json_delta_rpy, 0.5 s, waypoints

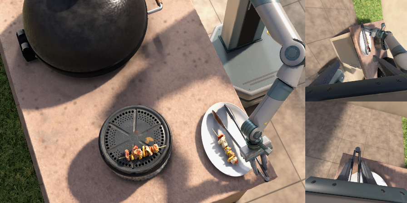R 811 -437 72, 50 6 -86, 11 -99 0, 34. L 700 -19 312, -15 -69 -71, -15 -69 71, 128. Camera 1067 -931 2080, -34 8 -94, 36 93 -5

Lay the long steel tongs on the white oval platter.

{"right": {"position": {"x": -9.1, "y": -1.7, "z": -25.3}, "rotation": {"roll": -0.3, "pitch": 0.5, "yaw": -0.2}, "grip": 0.25}, "left": {"position": {"x": -0.3, "y": -0.5, "z": -0.2}}}
